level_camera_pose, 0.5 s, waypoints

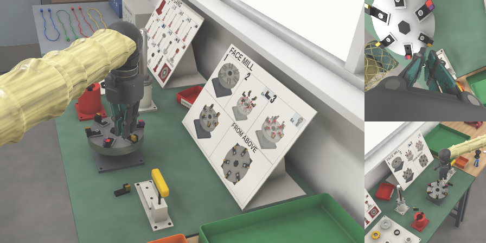R -115 551 821, 0 100 0, 88 0 -48, 8. Camera 700, 3 54 84, 100 -5 0
R471638455500600500588500452008

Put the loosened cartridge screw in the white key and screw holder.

R489658440500600500550500413000
